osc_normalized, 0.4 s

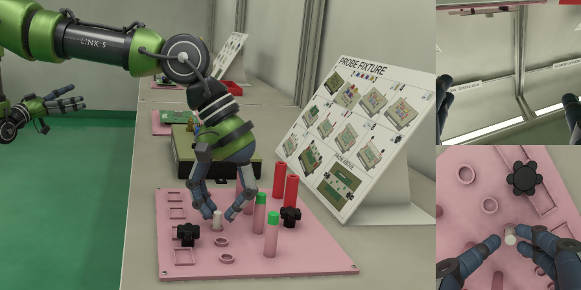R 475 -345 36, -1 1 -100, -86 50 2, 17, tips 0 -18 146, 12 17 147, -12 17 147. L 148 365 80, 91 27 31, -32 94 14, 126, tips 0 75 145, 12 -74 147, -12 -74 147. Base. Camera 355 -961 325, 17 94 -28, 99 -16 6

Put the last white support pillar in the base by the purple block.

[0.000, 0.000, -0.004, 0.000, 0.000, 0.000, 0.83, 0.000, 0.032, 0.000, 0.000, -0.031, 0.000, 0.000, -0.029, 0.000, 0.000, 0.000, 0.000, 0.000, 0.000, 0.000, -1.00, 0.000, 0.000, 0.000, 0.000, 0.000, 0.000, 0.000, 0.000, 0.000, 0.000, 0.000, 0.000]
